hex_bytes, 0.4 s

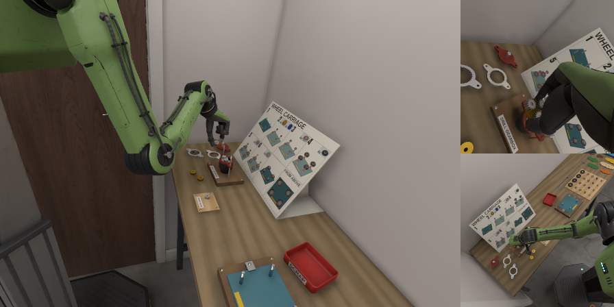R -2 393 818, 11 99 -9, 62 0 79, 21, tips 15 21 124, 15 70 125, 6 44 63, -10 43 56. Base. Camera 533, 6 47 88, 99 -12 0

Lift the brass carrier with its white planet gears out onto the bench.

AC671B89279A7FB553EE08007DC80580082980580080382B8007F481D800800800
